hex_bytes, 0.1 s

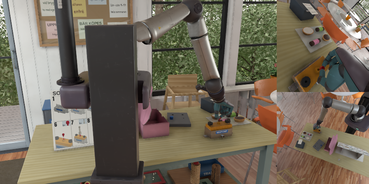R 411 501 1167, -3 100 -1, 76 2 65, 2, tips 18 34 106, 18 58 108, 7 45 62, -10 42 56, -22 42 51. Base. Camera 589, -1 28 96, 100 2 0

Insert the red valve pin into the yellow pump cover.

800800800800800800FFF800800800800800800800800800800800800800800800800800800
